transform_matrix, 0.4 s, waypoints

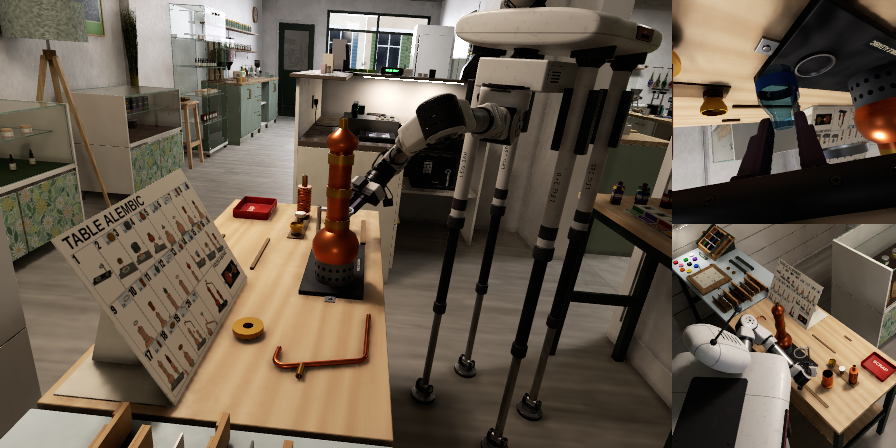R 597 -233 100, 78 -8 -61, 9 100 0, 23. Base. Camera 1415 631 511, -63 -69 -35, -75 66 6
matrix: -0.613 0.094 0.785 0.597 0.054 0.996 -0.076 -0.233 -0.789 -0.004 -0.615 0.100; gripper: 0.023
base: 0.000 0.000 0.000

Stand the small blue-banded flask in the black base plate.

matrix: -0.613 0.099 0.783 0.595 0.061 0.995 -0.079 -0.228 -0.787 -0.001 -0.616 0.092; gripper: 0.019
base: 0.000 0.000 0.001
